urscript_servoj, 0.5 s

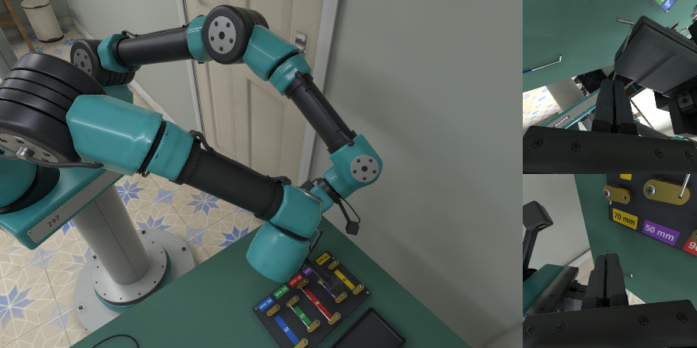R joints -15 64 69 34 40 0, 741 61 59, 10 68 -72, -15 -71 -69, 1. L joints -4 65 59 27 85 -3, 688 81 74, -46 -67 -58, 15 -71 69, 1. Camera 827 -322 657, -33 62 -71, 87 49 1
servoj([-0.2565, 1.1102, 1.2113, 0.5851, 0.6919, -0.0066]) # right
rq_move(253) # right
servoj([-0.0657, 1.1380, 1.0322, 0.4784, 1.4875, -0.0536]) # left
rq_move(253) # left

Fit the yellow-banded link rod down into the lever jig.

servoj([-0.2564, 1.1102, 1.2115, 0.5851, 0.6918, -0.0074]) # right
rq_move(254) # right
rq_move(221) # left
